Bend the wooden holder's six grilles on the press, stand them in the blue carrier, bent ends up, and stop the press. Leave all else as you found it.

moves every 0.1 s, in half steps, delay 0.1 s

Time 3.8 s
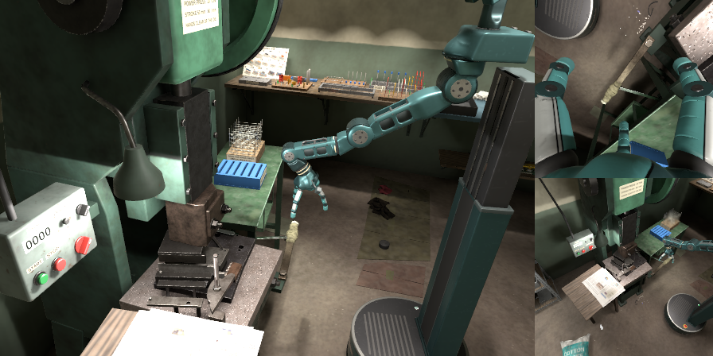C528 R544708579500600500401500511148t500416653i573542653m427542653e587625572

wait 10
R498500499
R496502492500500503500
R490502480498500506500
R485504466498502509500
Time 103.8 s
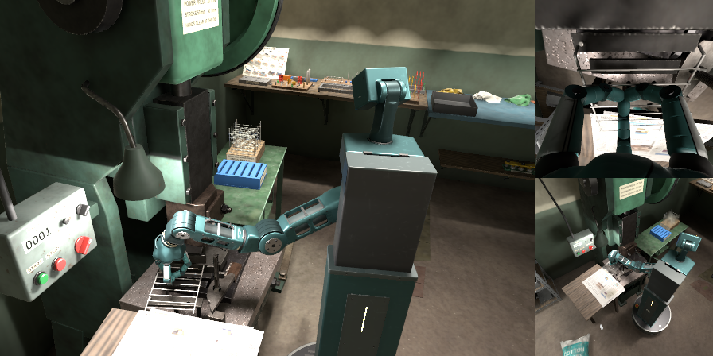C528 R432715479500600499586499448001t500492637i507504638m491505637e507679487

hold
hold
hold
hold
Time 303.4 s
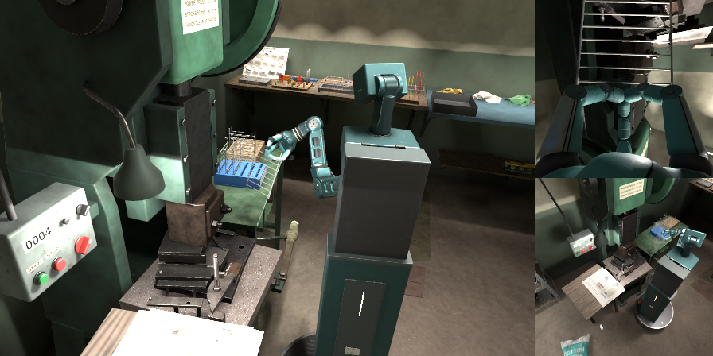C528 R504664602429531437546453425000t500493636i507504636m492505636e565692588

B483500500
B489500500
B495500500
hold
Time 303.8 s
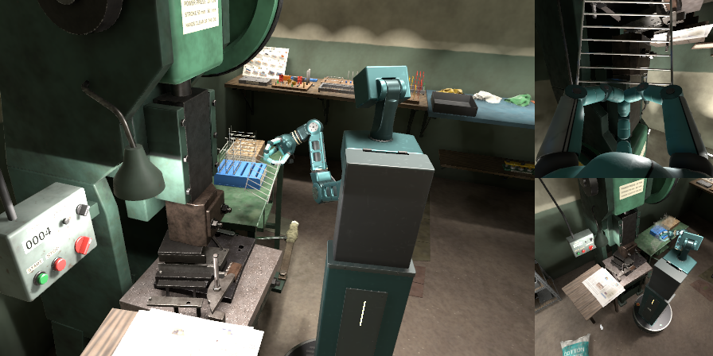C528 R503664594429531437546453425000t500493636i507504636m492505636e564692580

hold
hold
hold
hold
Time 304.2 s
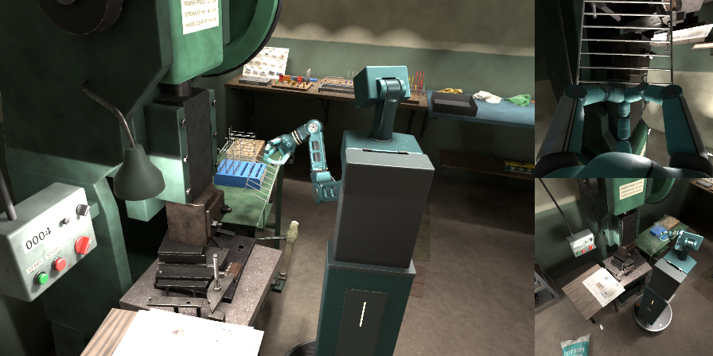C528 R503664594429531437546453425000t500493636i507504636m492505636e564692580

hold
R486510509500504500500
R467522518500508500500
R440542530501516498500
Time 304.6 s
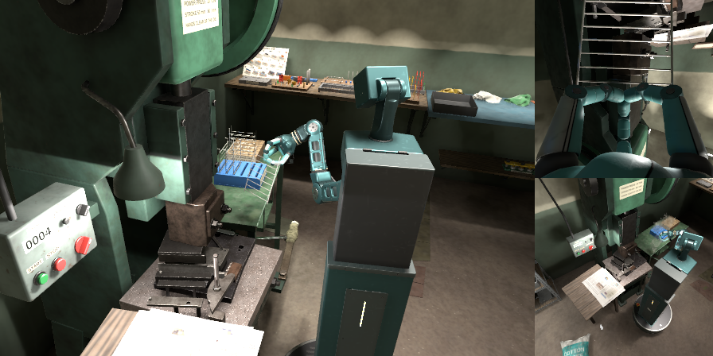C528 R502665595428531438545453424000t500493636i507504636m492505636e563692580

R418558543502524497500
R406572549502528497500
R403578550502530497500
R405580547504532495500
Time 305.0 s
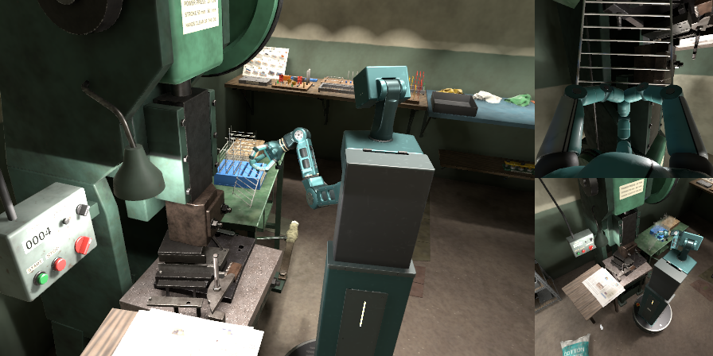C528 R486677604420533449533453418000t500493636i507504636m492505636e557695575

R414580541503530492500
R446570532503524492500
R484558525504516491500
R522544524507510488500
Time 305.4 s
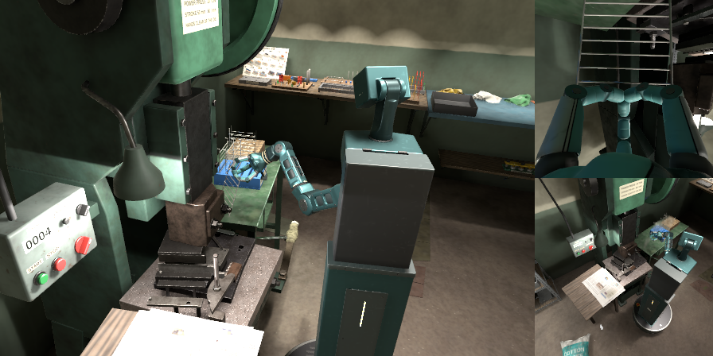C528 R468694613414537466514453413000t500493636i507504636m492505636e550698569

R546530522509504482500t500505496i493496494m508495494
R557526520510502473500t500504497i494497496m507496496
R558528519511500466500
R554532518512500464500i494497495m507496495
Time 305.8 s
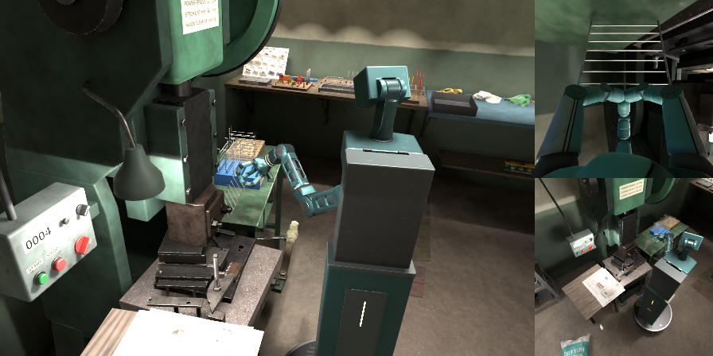C528 R477702618419551472504457410000t500493636i507504636m492505636e552699569

R551536518513500462500t500505496i493496494m508495494
R547540517513500462500i494497495m508496495
R544544515513500462500i494496494m508495494
R539550512513500460500t500503498i496498497m506497497
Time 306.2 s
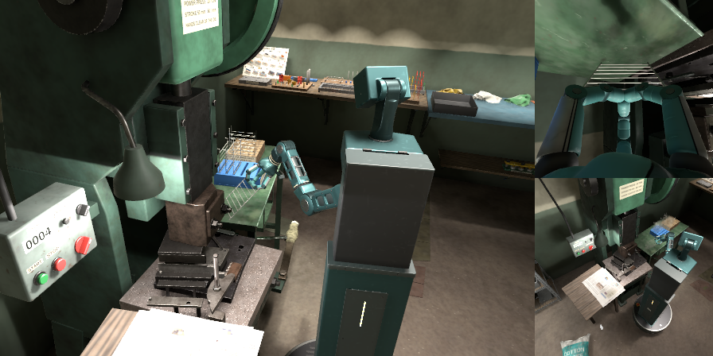C528 R489711622436574479493466406000t500493636i507504637m491505636e552698570

R534556511514500458500
R527558510516500459500
R521560508516498459500
R515558506513500460500t500504497i495497496m506496496
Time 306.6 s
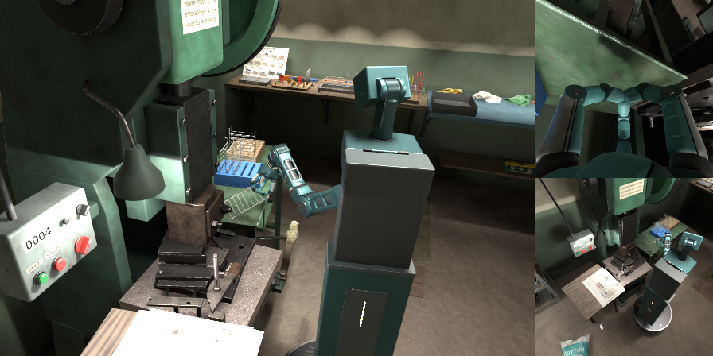C528 R497723625461591487485480403000t500493637i507504637m492505636e548699567

R510556503513500462500i494497495m507496495
R504546501512500471500t500505496
R503536500507500480500i493496494m508495494
R500520500504500491500i494497495m507496495
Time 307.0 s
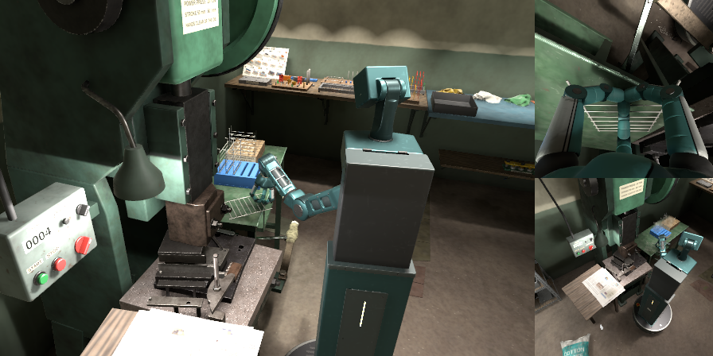C528 R500735626487599495481493402000t500493637i507504637m491505637e544699563

R500510500502500497500
hold
hold
hold
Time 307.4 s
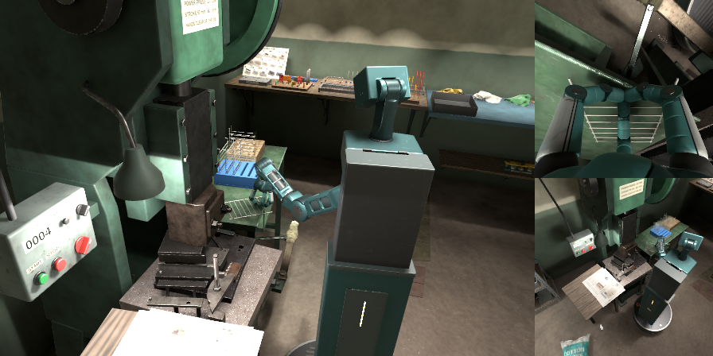C528 R500738626492600498481496402000t500493637i507504637m491505637e543699562

hold
hold
Rt500502497i496498496m505497496
Rt500497499i502501498m500500498
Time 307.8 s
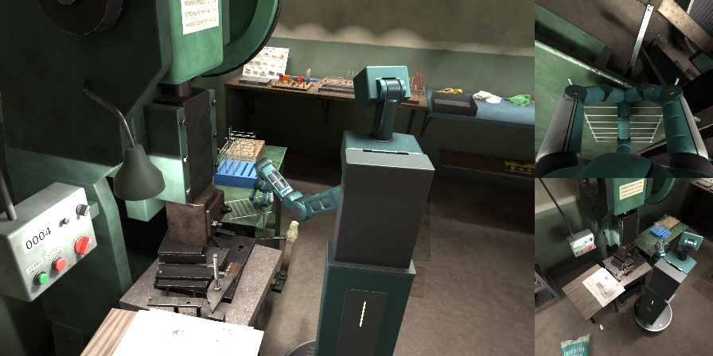C528 R500738626491600498481496402000t500493637i507504637m491505637e543699562

Rt500492500i506503500m496502500
Rt500492501i507504501m495503501
Rt500494501i506504501m495503501
Rt500498500i503502500
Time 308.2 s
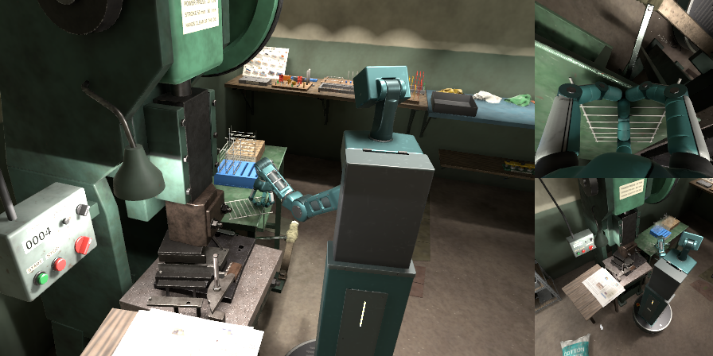C528 R500738626492600497481496402010t500486636i511507636m489507636e543699562

Ri501500500
hold
R500498500
R500494500
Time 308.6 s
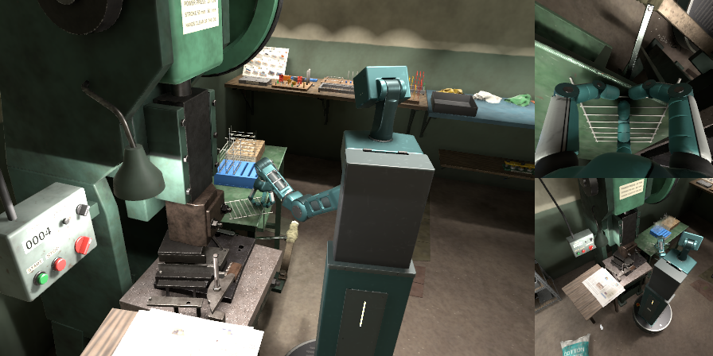C528 R500738626492600497481496402016t500484636i514508637m486508636e543699562

R494486498
R486478495500500497500
R467480488501500496500
R446490479502500494500
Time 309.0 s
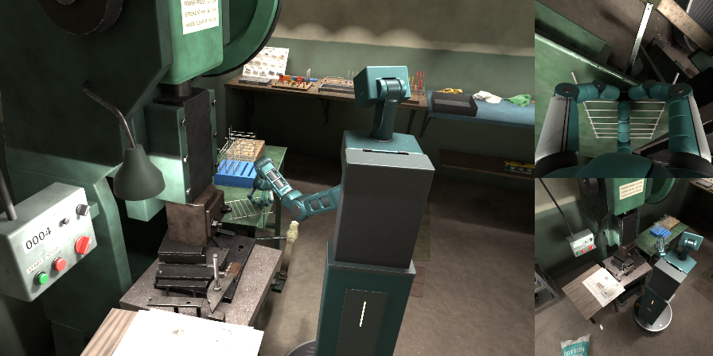C528 R499736626492600497481496402016t500484636i514508637m486508636e541698562

R437500478502500494500
R441506479502498494500
R461512486
R482518494501500498500
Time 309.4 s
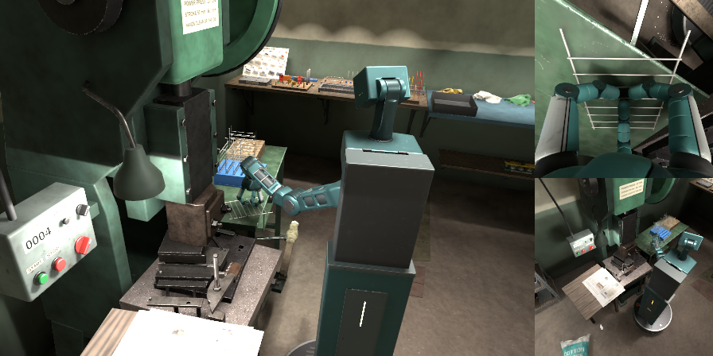C528 R487735621497600499482498402016t500484636i514508637m486508636e533691561

R498518499
R500512500
hold
Rm500500501
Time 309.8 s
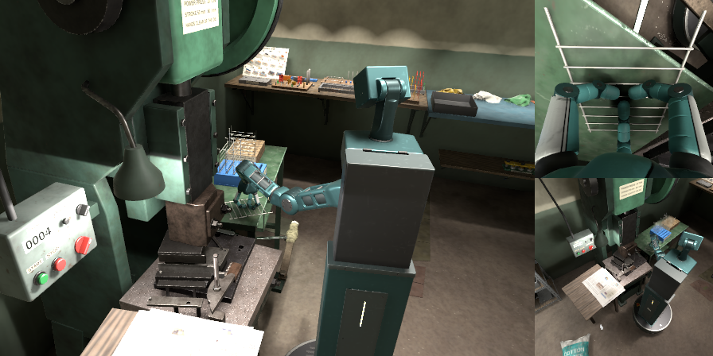C528 R485738621498600499482499402016t500484636i514508637m486508636e531691560

hold
Rm500500501
hold
hold
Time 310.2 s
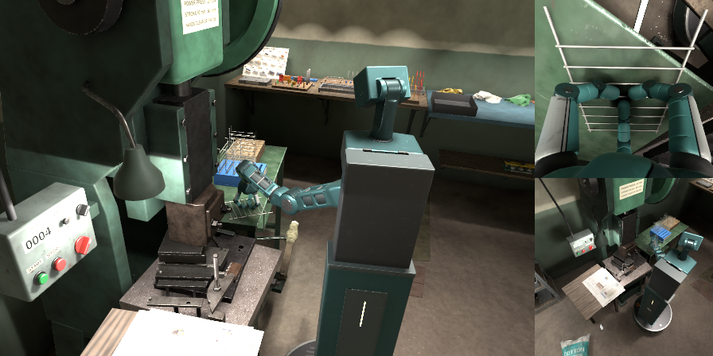C528 R485738621497600499482499402015t500484636i514508637m487508636e531691560

hold
Rt500505500i496497500m504498501
hold
Rt500505500i495497500m504498500
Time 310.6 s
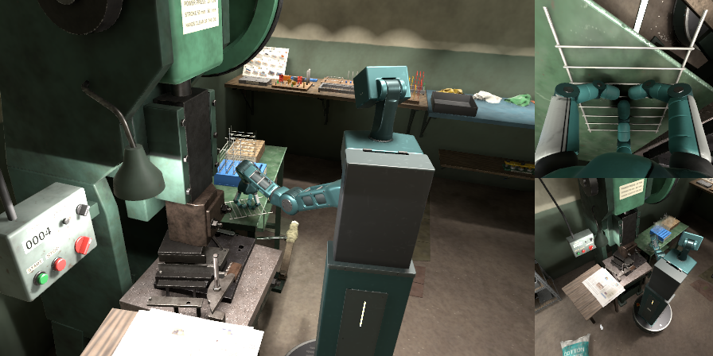C528 R485738621497600499482499402013t500485636i513508637m488507636e531691560

Rt500504500i495497500m504498500
R500502500t500504500i495497500m504498500
Rt500505500i495497500m500500501
Rt500501499i499499499m501499499
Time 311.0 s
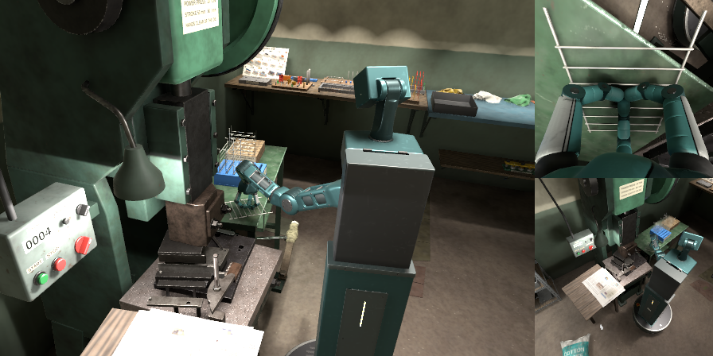C528 R485738621498600499481499402002t500491637i508505637m491505637e531691560

Rt500502497i496498496m504497496
R498498499t500502497i495497495m506497496
R500482500
R499468502
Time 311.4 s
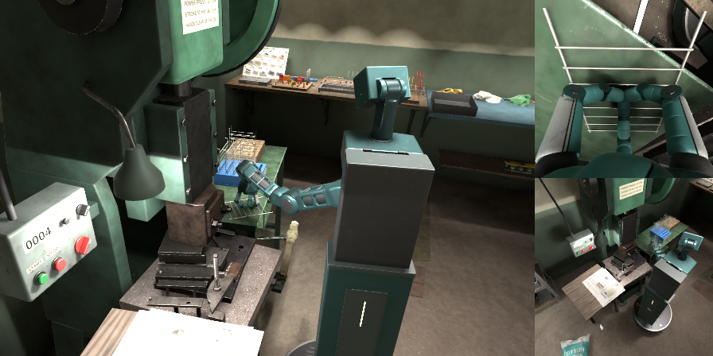C528 R485738620498600499481499402001t500491636i507504637m491505636e531691560

R499462502
R500470500
R500484500
hold
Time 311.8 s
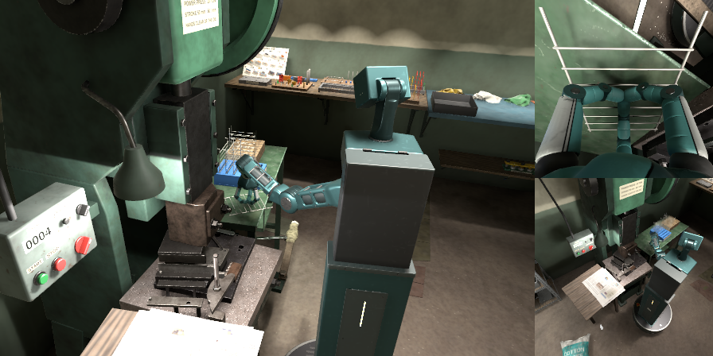C528 R485732621498600499482499402001t500491636i507504637m491505637e531689561

hold
hold
hold
hold
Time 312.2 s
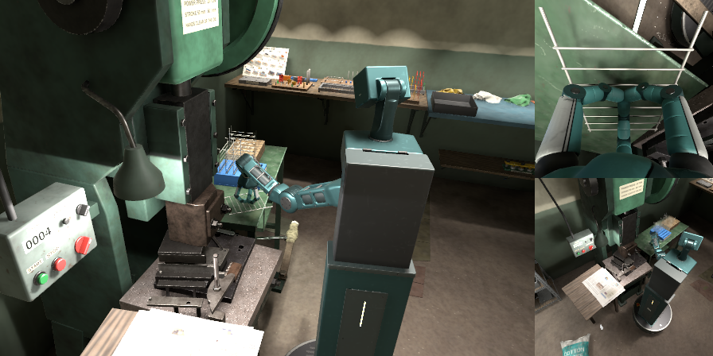C528 R485731621498600499482499402001t500491636i507504637m491505637e530689561

hold
hold
hold
hold
